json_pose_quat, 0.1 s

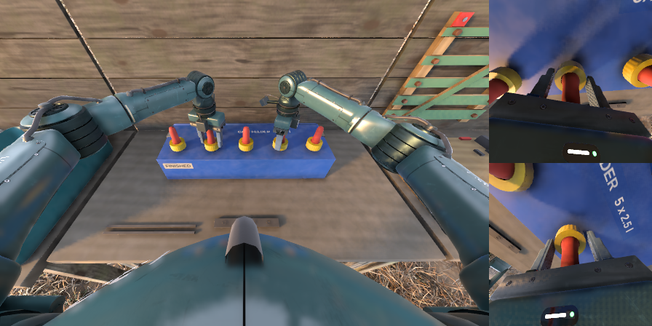R 582 -135 155, 0 0 -100, 92 -39 0, 61. L 579 123 154, 1 0 -100, -31 -95 0, 59. Base. Head 0 48. Camera 108 0 555, 67 0 -74, 0 -100 0
{"right": {"position": [0.582, -0.135, 0.155], "rotation": [0.000, 0.832, 0.554, 0.001], "gripper": 0.061}, "left": {"position": [0.579, 0.123, 0.154], "rotation": [0.001, -0.987, 0.158, -0.004], "gripper": 0.059}, "base": [0.000, 0.000, 0.000], "head": [-0.001, 0.835]}

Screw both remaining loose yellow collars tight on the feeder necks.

{"right": {"position": [0.581, -0.136, 0.155], "rotation": [0.001, 0.712, 0.702, 0.003], "gripper": 0.065}, "left": {"rotation": [0.006, -1.000, 0.021, -0.005], "gripper": 0.065}, "head": [0.000, 0.833]}
